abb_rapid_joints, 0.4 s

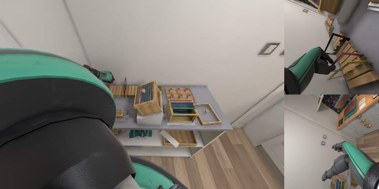R joints -2 39 48 122 -93 70 -97, 417 -383 556, 52 86 3, 82 -48 -32, 96, tips 15 -12 123, 21 106 124, 4 106 125, -13 107 122, -28 104 102. L joints 3 46 42 46 78 -69 -122, 347 710 116, 38 34 -86, -73 68 -5, 0, tips 15 -39 125, 16 -54 126, 6 -43 74, -10 -41 66, -21 -39 59. Torso joints 449. Base. Head 45 46. Camera 57 57 669, 49 49 -72, 71 -71 0
T_ROB_R: MoveAbsJ [-2.1,39.5,48.0,122.3,-92.8,69.5,-97.4], vmax, fine, tool0;
T_ROB_R: g_MoveTo 96.0;
T_ROB_R: Set_thumb [14.9,-12.0,123.1];
T_ROB_R: Set_index [21.1,105.6,124.2];
T_ROB_R: Set_middle [3.9,106.3,125.3];
T_ROB_R: Set_ring [-12.5,106.7,121.6];
T_ROB_R: Set_little [-28.1,104.4,102.2];
T_ROB_L: MoveAbsJ [3.2,45.8,42.4,45.9,78.2,-69.2,-122.4], vmax, fine, tool0;
T_ROB_L: g_MoveTo 0.0;
T_ROB_L: Set_thumb [14.9,-39.2,124.7];
T_ROB_L: Set_index [16.4,-54.0,126.2];
T_ROB_L: Set_middle [6.4,-43.2,74.5];
T_ROB_L: Set_ring [-9.9,-40.5,65.5];
T_ROB_L: Set_little [-21.2,-39.3,59.3];
Set_torso [449.2];
Set_base [0.0,0.0,0.0];
Set_head [45.0,46.3];

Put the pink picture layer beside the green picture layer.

T_ROB_L: MoveAbsJ [2.5,45.8,42.8,47.3,78.2,-69.6,-121.4], vmax, fine, tool0;
T_ROB_L: Set_thumb [15.9,-46.3,122.4];
T_ROB_L: Set_index [17.5,-46.6,124.2];
T_ROB_L: Set_middle [6.4,-43.2,71.5];
T_ROB_L: Set_ring [-9.9,-40.6,62.6];
T_ROB_L: Set_little [-21.2,-39.3,56.3];
